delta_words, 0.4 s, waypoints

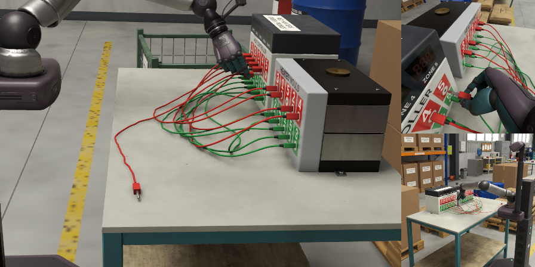R 157 444 1695, 54 82 20, 10 17 -98, 3, tips 16 35 124, 16 59 126, 7 45 63, -10 43 56, -22 42 51. Base. Camera 574, 2 36 93, 100 -5 0

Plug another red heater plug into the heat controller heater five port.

R right 13 up 1 away 2 tipaway 0 close 3t500512497i502487496m500500500r499500500l500500500 B500500500
